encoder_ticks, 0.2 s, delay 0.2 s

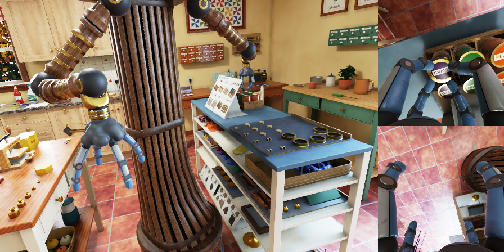R joints -62 -48 69 122 45 -98 -81, 376 -506 155, 0 0 -100, 0 100 0, 195, tips 0 -110 179, 109 0 179, 0 109 179, -109 0 179. L joints 73 54 71 62 -49 -87 51, -80 945 137, 0 0 -100, 100 -1 0, 50, tips 0 35 179, 36 0 179, 0 -35 179, -35 0 179. Torso joints 643. Base. Camera 1030 -733 505, -71 62 -33, 68 73 -9
1340,1498,2835,3441,2559,937,1131,195,0,-110,179,109,0,179,0,109,179,-109,0,179,2873,2658,2854,2753,1486,1054,2624,50,0,35,179,36,0,179,0,-35,179,-35,0,179,643,0,0,2048

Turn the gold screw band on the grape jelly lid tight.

1340,1497,2836,3442,2559,936,1132,195,0,-110,179,109,0,179,0,109,179,-109,0,179,2887,2636,2818,2736,1518,1055,2343,50,0,35,178,36,1,179,0,-35,179,-35,0,179,642,0,0,2048
